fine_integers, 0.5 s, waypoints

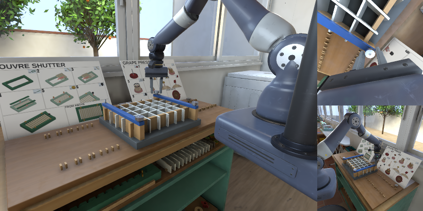R 585 176 123, 0 -1 -100, 38 92 -1, 34. Base. Camera -229 542 317, 87 -40 -29, -42 -91 2
58463,17619,12254,6097,30787,-148,3402,0,0,0

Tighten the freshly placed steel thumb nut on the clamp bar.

58461,17576,12273,50,31385,-157,3402,0,-1,0
